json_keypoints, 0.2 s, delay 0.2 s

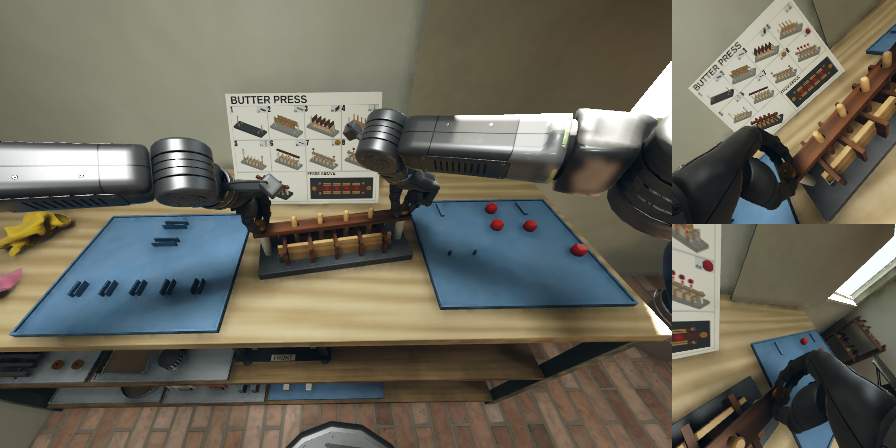R 581 -93 121, 0 0 -100, 64 -77 0, 18, tips 13 30 124, 24 63 125, 6 63 125, -10 41 58, -21 40 53. L 502 213 122, -1 0 -100, -100 1 1, 19, tips 16 -30 124, 24 -63 125, 6 -64 125, -10 -41 58, -21 -40 53. Base. Head 6 37. Camera 155 11 497, 69 8 -72, 10 -99 -1
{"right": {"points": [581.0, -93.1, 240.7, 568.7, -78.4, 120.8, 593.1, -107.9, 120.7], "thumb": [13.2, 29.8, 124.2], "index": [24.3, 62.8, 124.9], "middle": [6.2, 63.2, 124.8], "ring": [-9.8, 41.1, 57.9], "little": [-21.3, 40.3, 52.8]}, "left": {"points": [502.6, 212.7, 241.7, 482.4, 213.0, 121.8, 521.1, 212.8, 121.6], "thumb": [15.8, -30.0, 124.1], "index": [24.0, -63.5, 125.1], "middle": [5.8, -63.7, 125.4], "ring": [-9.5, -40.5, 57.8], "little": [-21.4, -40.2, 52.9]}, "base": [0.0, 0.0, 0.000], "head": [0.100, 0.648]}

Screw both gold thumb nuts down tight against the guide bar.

{"right": {"points": [582.5, -92.3, 241.5, 576.5, -72.6, 121.4, 587.0, -113.3, 121.6], "thumb": [14.7, 27.7, 123.5], "index": [24.2, 65.6, 124.3], "middle": [6.3, 65.2, 124.4], "ring": [-9.7, 40.3, 59.4], "little": [-21.3, 40.3, 53.8]}, "left": {"points": [502.6, 214.0, 241.3, 482.9, 222.7, 121.4, 521.6, 204.2, 121.3], "thumb": [16.7, -27.7, 124.2], "index": [24.4, -66.0, 124.9], "middle": [5.9, -65.0, 125.6], "ring": [-9.5, -40.5, 59.8], "little": [-21.4, -40.2, 54.0]}}
